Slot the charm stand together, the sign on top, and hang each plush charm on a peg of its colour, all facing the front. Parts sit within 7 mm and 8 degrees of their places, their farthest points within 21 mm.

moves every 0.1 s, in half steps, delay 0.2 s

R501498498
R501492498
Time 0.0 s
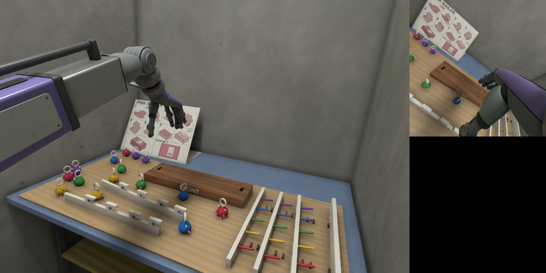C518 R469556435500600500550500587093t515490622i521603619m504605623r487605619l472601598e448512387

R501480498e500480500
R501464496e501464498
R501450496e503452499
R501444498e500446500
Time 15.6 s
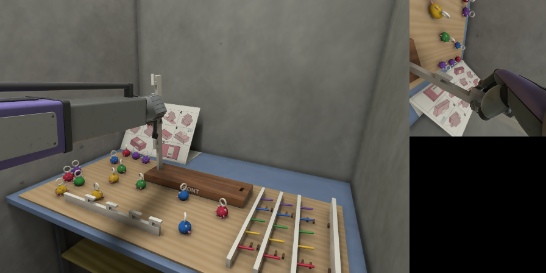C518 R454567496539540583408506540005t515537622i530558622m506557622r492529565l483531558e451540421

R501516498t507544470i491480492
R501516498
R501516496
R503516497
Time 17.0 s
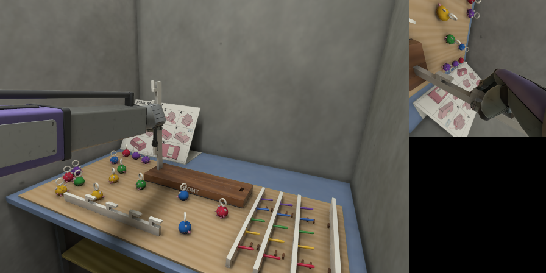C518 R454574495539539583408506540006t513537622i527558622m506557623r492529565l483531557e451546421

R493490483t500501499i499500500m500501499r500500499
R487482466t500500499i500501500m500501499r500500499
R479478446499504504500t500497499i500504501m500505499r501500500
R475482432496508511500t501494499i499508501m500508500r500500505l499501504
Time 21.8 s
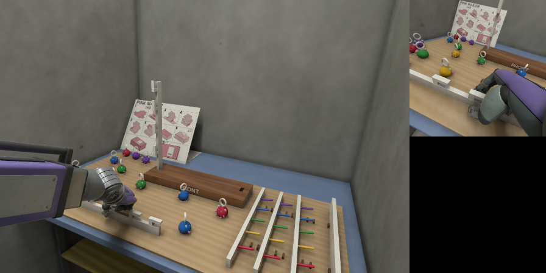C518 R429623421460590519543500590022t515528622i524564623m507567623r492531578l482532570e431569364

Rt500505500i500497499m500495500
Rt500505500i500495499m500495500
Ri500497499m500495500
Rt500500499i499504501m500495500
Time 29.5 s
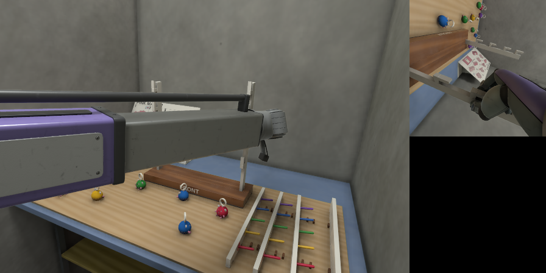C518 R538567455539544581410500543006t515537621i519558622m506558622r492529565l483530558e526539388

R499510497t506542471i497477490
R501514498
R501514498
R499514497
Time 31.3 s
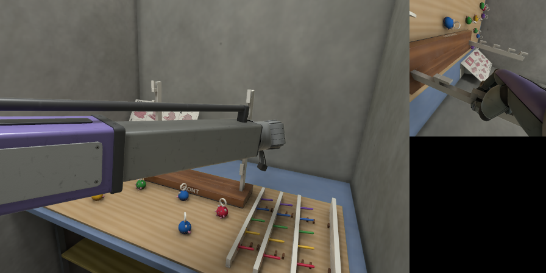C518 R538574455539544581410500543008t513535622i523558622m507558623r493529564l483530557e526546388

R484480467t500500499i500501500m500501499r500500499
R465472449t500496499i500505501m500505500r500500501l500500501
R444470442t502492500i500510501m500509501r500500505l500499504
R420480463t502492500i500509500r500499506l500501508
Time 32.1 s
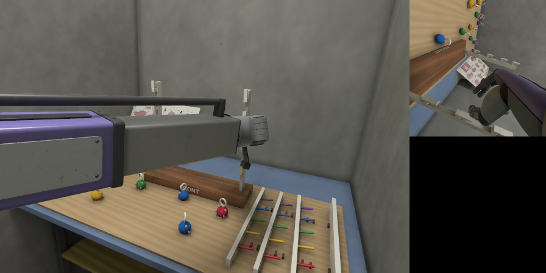C518 R521568445539544581410500543027t514526622i523568623m507568623r492529571l482531563e509541377

Rr500501503l500501502
Rl500501502
Rl500500502
B501501500
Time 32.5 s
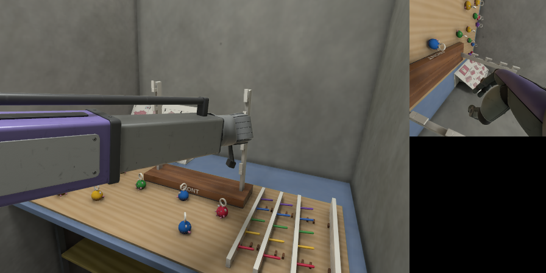C518 R515569446539544581410500543026t515527622i524568623m507568623r492531578l482532568e503541378

B507505500
B518513500
R499500502 B529522500
B538529500
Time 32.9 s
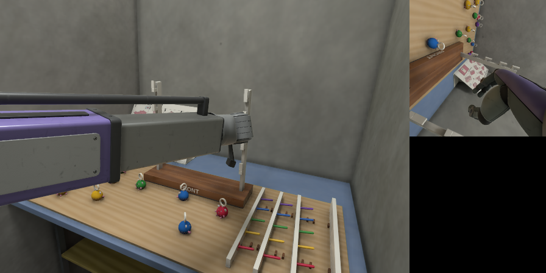C518 R514568450539543581410500543026t515527622i524568623m507568623r492531578l482532570e502541382

B544533500
B545533500
B541530499
B533525499
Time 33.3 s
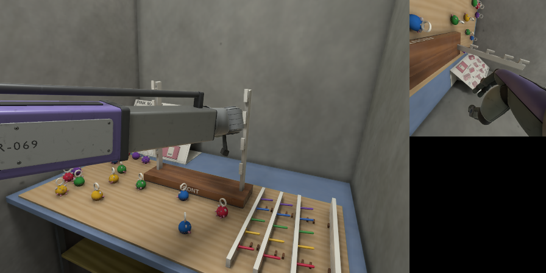C518 R511569473539544581410500543026t515527622i524568623m507568623r492531578l482532570e500541405

B523517500
B511508500
hold
hold
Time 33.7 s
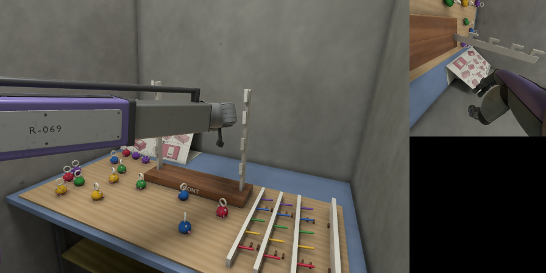C518 R510569486539544581410500543026t515527622i524568623m507568623r492531578l482532570e498540417

hold
hold
hold
hold
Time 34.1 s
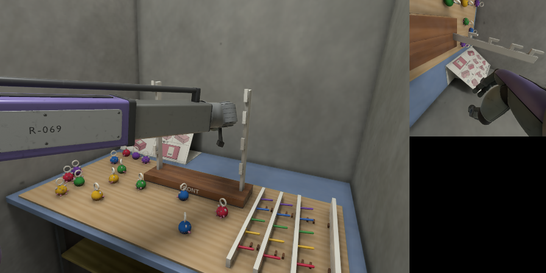C518 R510569485539544581410500543026t515527622i524568623m507568623r492531578l482532570e498541417

hold
R485500488t500497500i500502500m500502500
R468504478499502502500t500494500i500506500m500506500
R444508465497504503500t500491500i500509500m500509500
R424512456494504504500t500492500i500508500m500508500
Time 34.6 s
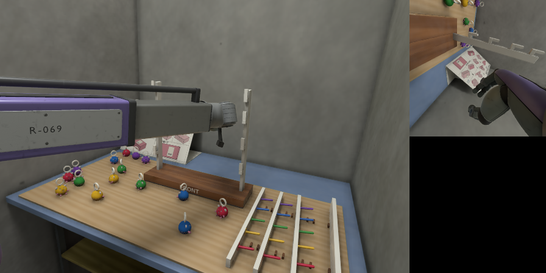C518 R509569485539544581410500543027t515526622i524568623m507569623r492531578l482532570e497541417

R408514455494504506500
R402514459494506506500
R397514468492508510500
R395512478490508511500
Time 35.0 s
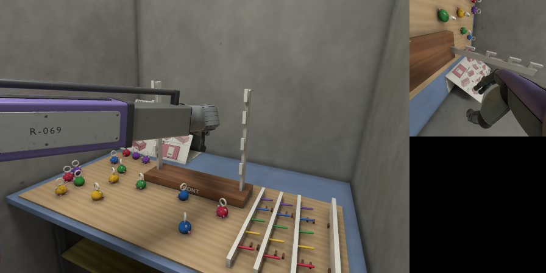C518 R494572477540548578411499546045t515518622i524578623m507578623r492531578l482532570e482542409

R393510492488508515500
R394510505488510517500
R395506522486512521500
R398502536486512523500
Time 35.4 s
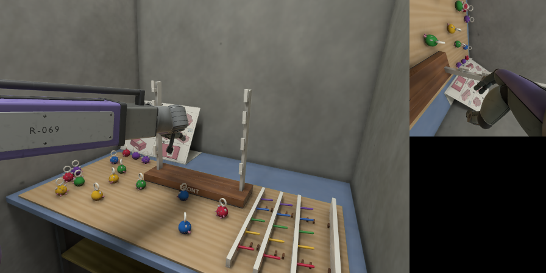C518 R472575472541556572415495552046t515517622i524578623m507578623r492531578l482532570e461542404

R409500548486512523500
R417498555486512521500
R426498559486512521500
R437500558489510519500
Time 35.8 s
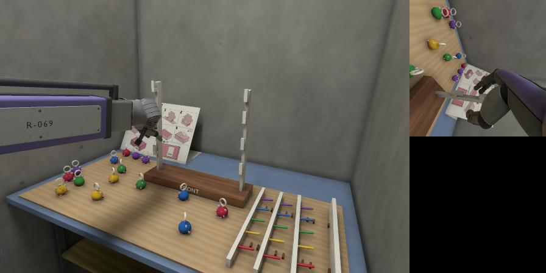C518 R449577481537571560422488562046t515517622i524578623m507578623r492531578l482532570e440539415

R446504557489512519500
R451508555490512518500
R455512556490512518500
R458518559490514518500
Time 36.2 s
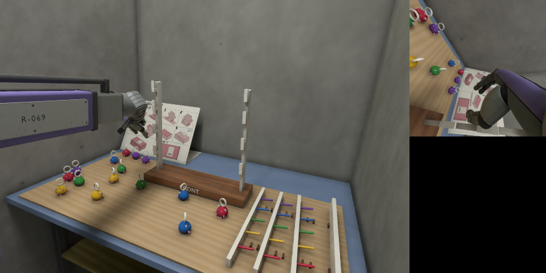C518 R435578494532581550430484570046t515517622i524578623m507578623r492531578l482532570e432538429

R460522560490514518500
R462526559492516516500
R468530561492516516500
R472534560490516516500
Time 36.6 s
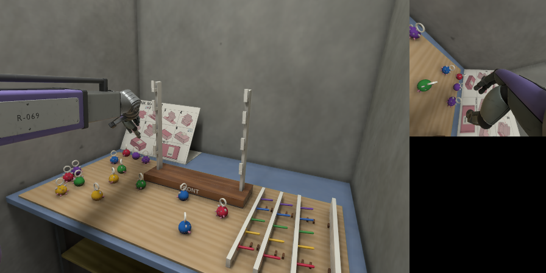C518 R426583506526588540440482578046t515517622i524578623m507578623r492531578l482532570e425540444

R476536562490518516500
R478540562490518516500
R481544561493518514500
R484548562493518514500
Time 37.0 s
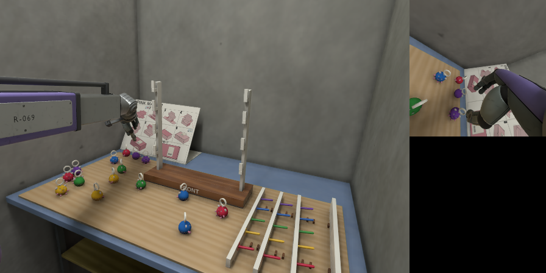C518 R421590518521593532451482585046t515517622i524578623m507578623r492531578l482532570e422544456

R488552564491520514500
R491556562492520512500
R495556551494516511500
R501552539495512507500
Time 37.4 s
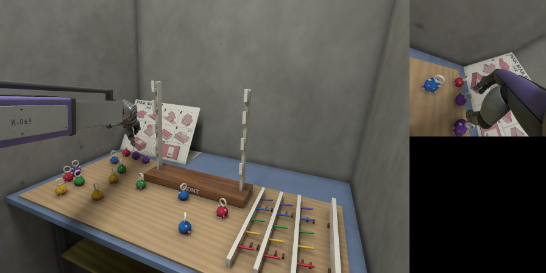C518 R417601532514596523465483592046t515517622i524578623m507578623r492531578l482532570e419552471

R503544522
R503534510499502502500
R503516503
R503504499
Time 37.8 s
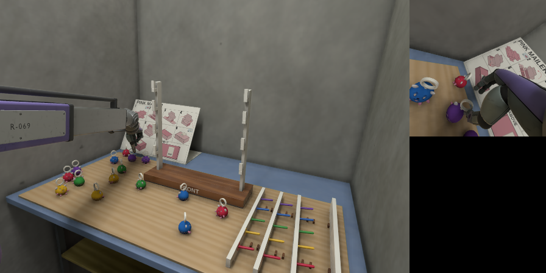C518 R416613541511598517475486596046t515517622i524578623m507578623r492531578l482532570e418562482

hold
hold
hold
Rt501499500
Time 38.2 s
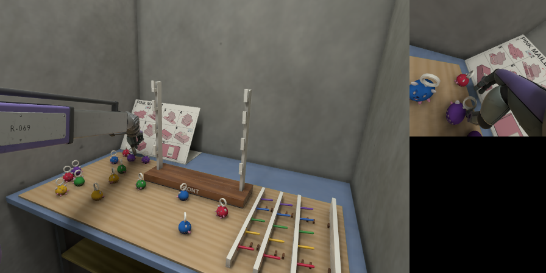C518 R416616541510598517475486596046t514517622i524578623m507578623r492531578l482532570e418564482

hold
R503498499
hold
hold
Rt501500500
